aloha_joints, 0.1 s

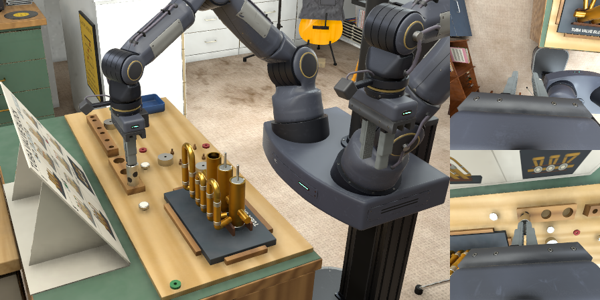R joints -15 49 2 70 -22 69 26, 568 -84 957, 0 0 -100, 0 -100 0, 5. L joints -11 -18 -20 106 -26 88 -8, 266 376 1124, 0 0 -100, 0 -100 0, 30. Torso joints 513. Base. Camera 856 996 1583, -39 -79 -48, -90 44 1
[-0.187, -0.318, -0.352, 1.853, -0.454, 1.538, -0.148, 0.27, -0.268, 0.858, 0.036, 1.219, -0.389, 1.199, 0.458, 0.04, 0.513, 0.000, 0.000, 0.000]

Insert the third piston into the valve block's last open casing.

[-0.187, -0.318, -0.352, 1.854, -0.454, 1.538, -0.148, 0.27, -0.270, 0.853, 0.037, 1.215, -0.387, 1.208, 0.458, 0.00, 0.513, 0.000, 0.000, 0.000]
